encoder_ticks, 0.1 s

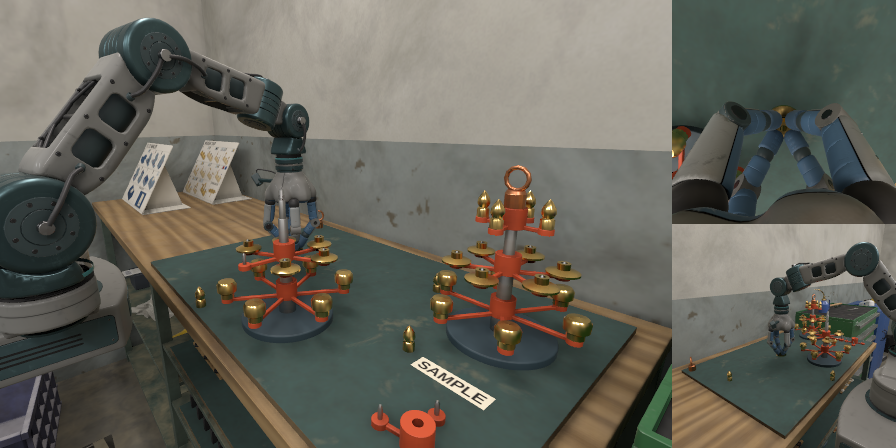R joints 88 -101 33 82 1 65 37, 505 -67 85, 1 0 -100, 91 -42 1, 11, tips 0 -16 156, 15 0 157, 0 14 157, -15 0 157. Torso joints 580. Base. Camera 87 -739 339, 61 75 -26, 78 -63 -1
3044,904,2420,2978,2055,2791,2474,11,0,-16,156,15,0,157,0,14,157,-15,0,157,580,0,0,2048

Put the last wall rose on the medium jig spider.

3109,867,2347,3004,2034,2839,2467,0,0,-10,154,3,0,151,0,3,152,-2,0,151,580,0,0,2048
